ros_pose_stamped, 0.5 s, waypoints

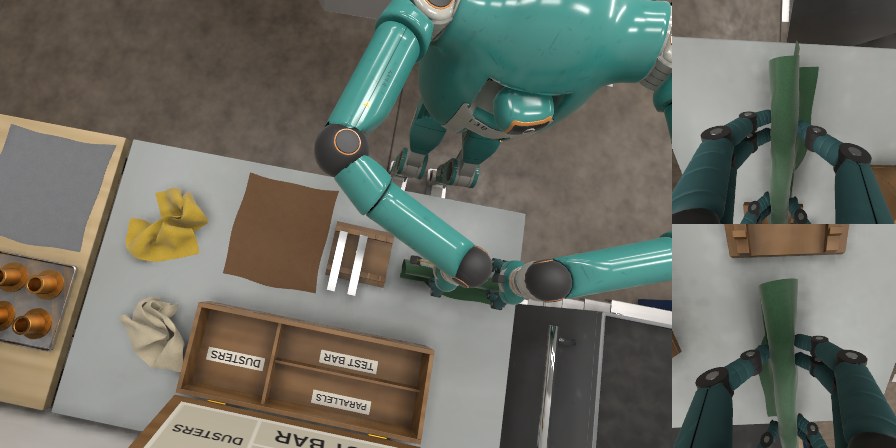R 494 -71 917, 0 0 -100, -100 0 0, 23, tips 0 -22 146, 12 18 147, -12 18 146. L 495 65 917, 1 0 -100, 100 0 1, 22, tips 0 21 146, 12 -19 147, -12 -19 147. Base. Camera 577 -295 1804, -16 -3 -99, -20 98 0
right_pose: {position: {x: 0.4941, y: -0.0711, z: 0.9172}, orientation: {x: 0.706, y: -0.708, z: -0.002, w: 0.000}}
right_gripper: {position: 0.0229}
right_thumb: {thumb_x: 0.0000, thumb_y: -0.0224, thumb_z: 0.1462}
right_index: {index_x: 0.0115, index_y: 0.0176, index_z: 0.1466}
right_middle: {middle_x: -0.0115, middle_y: 0.0176, middle_z: 0.1465}
left_pose: {position: {x: 0.4954, y: 0.0647, z: 0.9165}, orientation: {x: 0.707, y: 0.707, z: 0.006, w: 0.004}}
left_gripper: {position: 0.0225}
left_thumb: {thumb_x: 0.0000, thumb_y: 0.0210, thumb_z: 0.1458}
left_index: {index_x: 0.0115, index_y: -0.0186, index_z: 0.1472}
left_middle: {middle_x: -0.0115, middle_y: -0.0187, middle_z: 0.1471}
base: {forward: 0.0000, left: 0.0000, turn_left: 0.000}

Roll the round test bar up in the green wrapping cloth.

right_pose: {position: {x: 0.4665, y: -0.0711, z: 0.8964}, orientation: {x: 0.706, y: -0.708, z: -0.004, w: 0.001}}
right_gripper: {position: 0.0079}
right_thumb: {thumb_x: 0.0000, thumb_y: 0.0072, thumb_z: 0.1324}
right_index: {index_x: 0.0115, index_y: -0.0036, index_z: 0.1373}
right_middle: {middle_x: -0.0115, middle_y: -0.0035, middle_z: 0.1377}
left_pose: {position: {x: 0.4678, y: 0.0649, z: 0.8956}, orientation: {x: 0.706, y: 0.708, z: 0.005, w: 0.003}}
left_gripper: {position: 0.0076}
left_thumb: {thumb_x: 0.0000, thumb_y: -0.0087, thumb_z: 0.1314}
left_index: {index_x: 0.0115, index_y: 0.0046, index_z: 0.1380}
left_middle: {middle_x: -0.0115, middle_y: 0.0045, middle_z: 0.1373}
